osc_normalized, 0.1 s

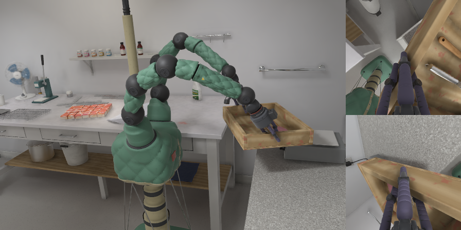R 712 -154 1109, 51 21 -83, -47 -74 -48, 28. L 534 213 1102, 33 14 -93, 94 -15 31, 28. Camera 725 -1412 1677, -34 88 -34, 94 33 -8

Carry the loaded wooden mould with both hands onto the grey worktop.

[0.039, -0.135, 0.005, 0.000, 0.002, -0.055, 0.63, 0.105, -0.111, 0.000, 0.001, 0.001, -0.042, 1.00]
